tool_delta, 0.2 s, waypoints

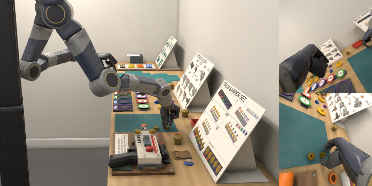R 136 596 1576, 0 100 0, 45 0 89, 32, tips 15 23 124, 24 70 125, 7 70 125, -10 40 66, -21 39 59. L -128 394 1844, 64 76 4, -76 64 -4, 0, tips 21 -44 80, 17 -48 124, 6 -44 74, -10 -40 66, -22 -39 59. Base. Camera 614, 0 27 96, 100 -1 0

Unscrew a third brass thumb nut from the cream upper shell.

R500498483500500509498t500502500i500500500m500499500r500500500l500500500 L500500500t500500501i500500500m500500500r500500500l500500500 B500500500
